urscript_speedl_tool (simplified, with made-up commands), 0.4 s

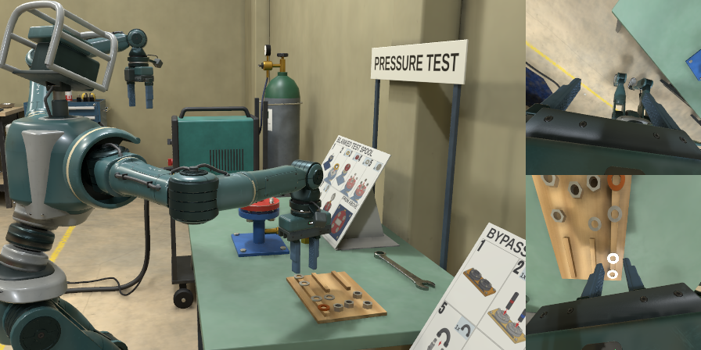R 94 436 1086, 1 100 1, -87 1 -49, 34. L -404 121 1711, 0 100 0, 65 0 -76, 110. Base. Camera 499, 0 21 98, 100 0 0

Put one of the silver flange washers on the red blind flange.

right: speedl(in_tool([-0.001, 0.000, 0.009, 0.00, 0.00, 0.00]), a=5)
right: rq_move(175)
left: speedl(in_tool([0.000, 0.000, 0.000, 0.00, 0.00, 0.00]), a=5)
left: rq_move(0)
set_base([0.000, 0.000, 0.000])
